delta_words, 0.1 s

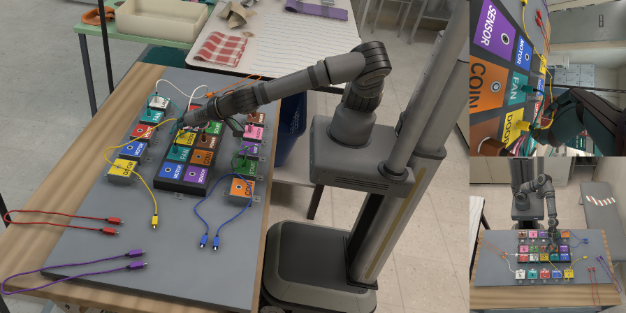R -79 664 928, -33 74 59, -91 -8 -41, 17, tips 14 17 104, 13 58 105, 6 36 62. Base. Camera 780, 6 63 77, 100 -9 0

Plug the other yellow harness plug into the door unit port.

R right 3 up 8 near 4 close 3t500502500i500500500m500500500 B500500500
